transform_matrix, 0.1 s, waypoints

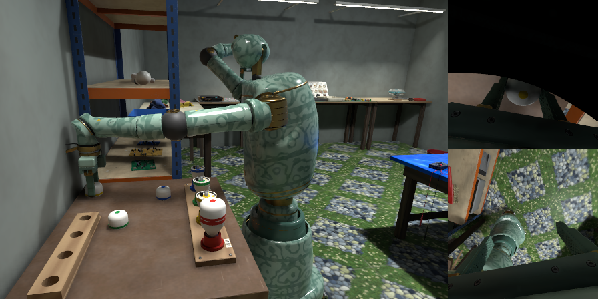R 91 -520 337, 0 1 -100, -68 -73 -1, 110. L 701 254 23, 0 0 -100, 19 -98 0, 53. Base. Camera 303 1147 411, -4 -96 -27, -100 4 2
right matrix: 0.731 -0.683 0.003 0.091 -0.683 -0.730 0.008 -0.520 -0.003 -0.008 -1.000 0.337; gripper: 0.110
left matrix: 0.982 0.189 0.004 0.701 0.189 -0.982 0.001 0.254 0.004 0.000 -1.000 0.023; gripper: 0.053
base: 0.000 0.000 0.000

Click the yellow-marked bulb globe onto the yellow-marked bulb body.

right matrix: 0.731 -0.682 -0.002 0.091 -0.682 -0.731 0.006 -0.520 -0.005 -0.003 -1.000 0.337
left matrix: 0.980 0.197 0.007 0.696 0.197 -0.980 -0.002 0.259 0.007 0.004 -1.000 0.038; gripper: 0.046
